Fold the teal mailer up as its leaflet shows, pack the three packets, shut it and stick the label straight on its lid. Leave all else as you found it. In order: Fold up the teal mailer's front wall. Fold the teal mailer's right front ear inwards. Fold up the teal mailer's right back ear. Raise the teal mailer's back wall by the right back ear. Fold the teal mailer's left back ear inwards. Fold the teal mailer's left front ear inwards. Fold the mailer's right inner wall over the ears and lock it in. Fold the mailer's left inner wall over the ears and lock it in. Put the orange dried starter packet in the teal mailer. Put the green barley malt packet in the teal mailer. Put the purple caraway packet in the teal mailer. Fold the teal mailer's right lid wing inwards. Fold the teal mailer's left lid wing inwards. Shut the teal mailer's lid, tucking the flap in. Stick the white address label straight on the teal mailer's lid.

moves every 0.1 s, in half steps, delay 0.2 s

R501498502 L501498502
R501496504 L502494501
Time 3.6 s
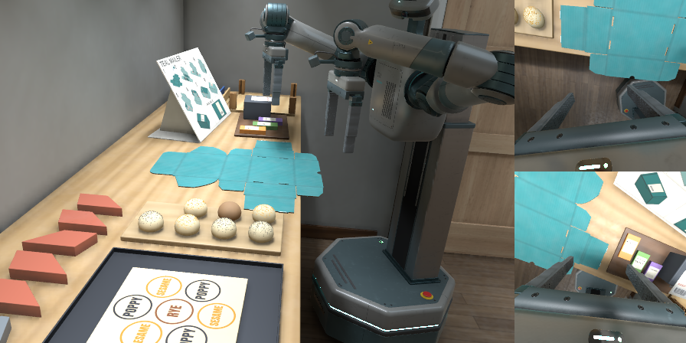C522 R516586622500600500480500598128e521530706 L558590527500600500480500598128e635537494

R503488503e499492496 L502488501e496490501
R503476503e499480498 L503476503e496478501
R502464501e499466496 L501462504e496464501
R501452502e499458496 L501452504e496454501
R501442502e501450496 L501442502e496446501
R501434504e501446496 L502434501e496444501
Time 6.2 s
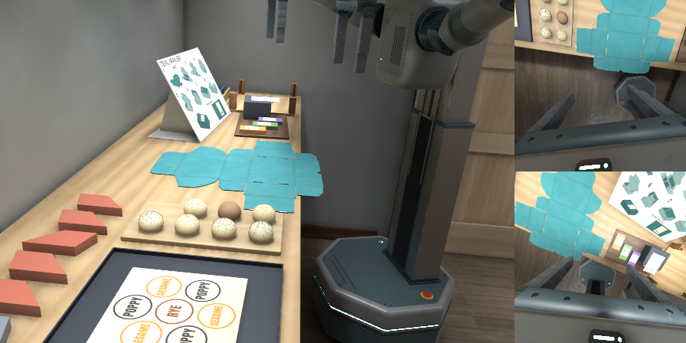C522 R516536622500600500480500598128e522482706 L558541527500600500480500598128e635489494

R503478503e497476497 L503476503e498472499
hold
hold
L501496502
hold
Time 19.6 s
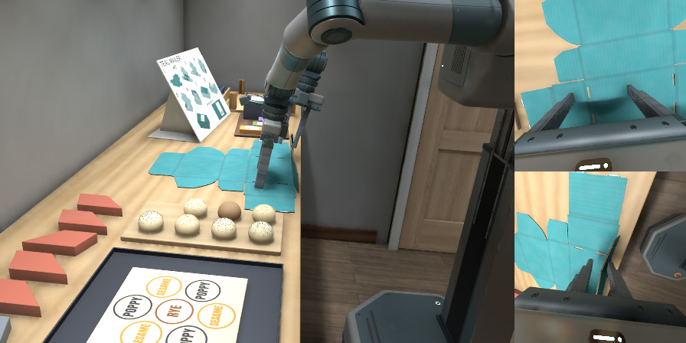C522 R531613585475594477597526498036e565523678 L509623542486599501504500600128e538509474

R485522561499500490500e524480530
R447514539500500479500e493470498
R419508510499500469500e461468462
R420508485495500464500
R428506455492500461500
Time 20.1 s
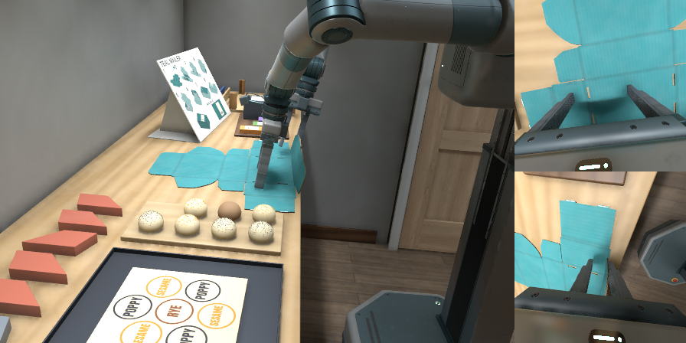C522 R531619597476594477597524497036e573524687 L509623542486599501504500600128e538509474

R446504433488500462500
R471502419487500471500
R496502418488500481500
R521502425491500490500
R537500436493500496500
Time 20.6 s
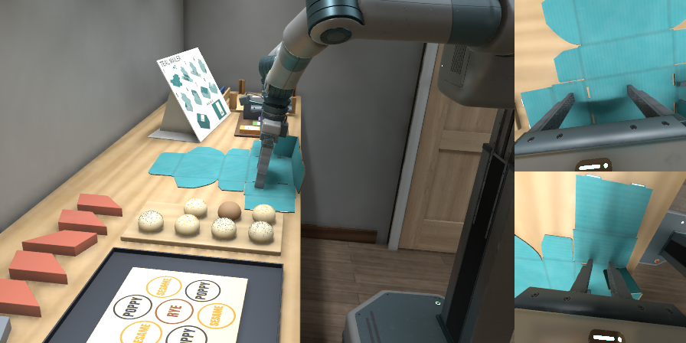C522 R517621587505595470600494497036e561524672 L509623542486599501504500600128e538509474

R542500454
R539500469e496496495
R528500483498502501500
R519500492
hold
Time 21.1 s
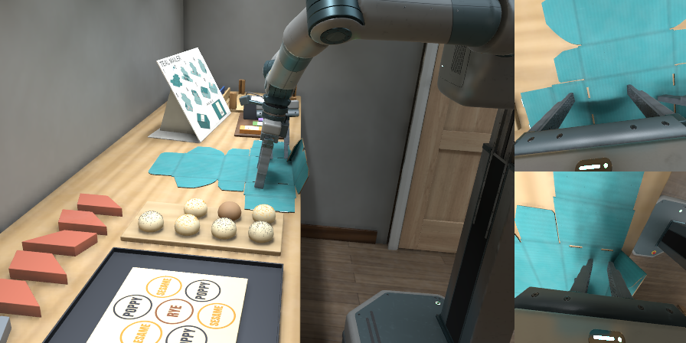C522 R524621575507594466600492498035e558527667 L509623542486599501504500600128e538509474

R506500498
hold
R502500499
hold
hold
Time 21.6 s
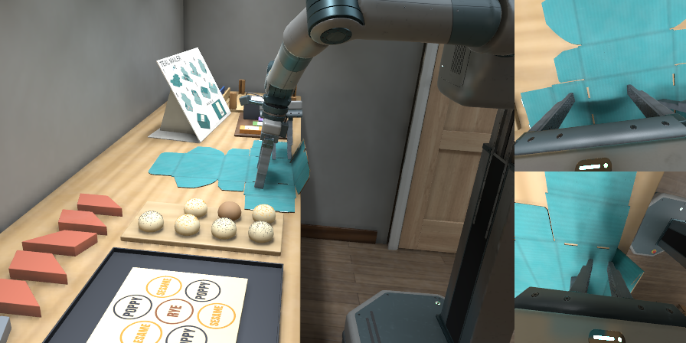C522 R526621575507594466600492497035e558526667 L509623542486599501504500600128e538509474

hold
hold
R502502499
hold
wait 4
R475492508
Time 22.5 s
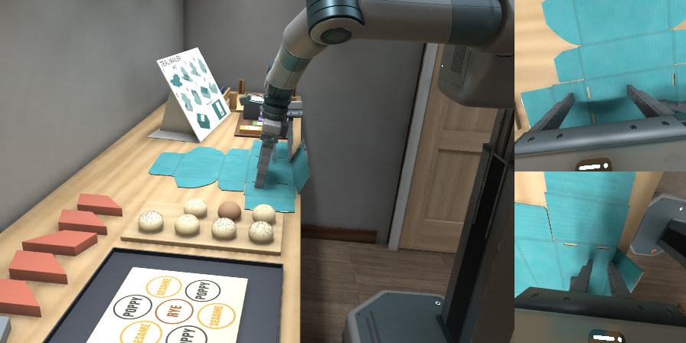C522 R526621575507594466600492497035e558526667 L509623542486599501504500600128e538509474

R453482518500498500500
R439476540501490502500
R442476556504478505500
R451480557505456511500
R458484548507438517500
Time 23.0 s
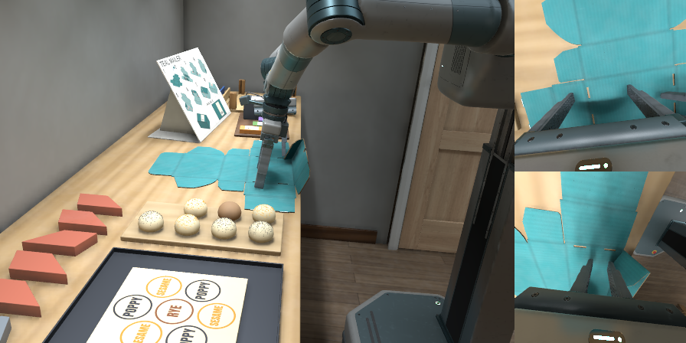C522 R520619578508594466600492499036e558526667 L509623542486599501504500600128e538509474

R463490536508426519500
R463492528510422518506
R460494525510420520500
R456494522510420520509e480490462
R456496520510420520500e479488460
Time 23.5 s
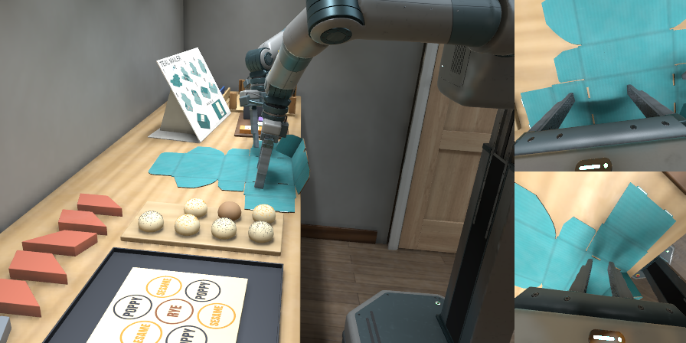C522 R511616588510596474591501541042e557524666 L509623542486599501504500600128e538509474

R455498518510420520509e479490460
R455498518510420520500e483494465
R455498516510420520509e487496471
R455500518508420520500e489496476
R457508515508424519500
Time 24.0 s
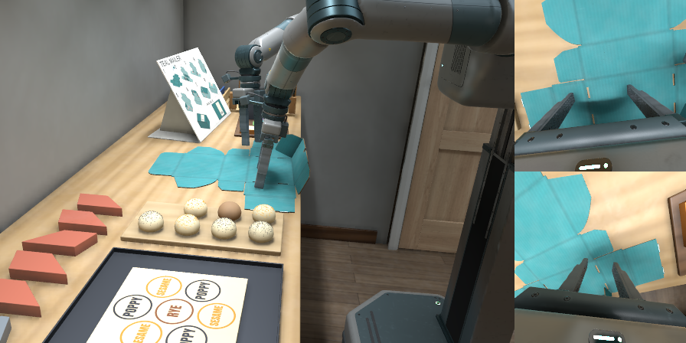C522 R501615592508599487551507586060e553522658 L509623542486599501504500600128e538509474

R468524512506444513500
R481538508505466509500
R493534504
hold
hold
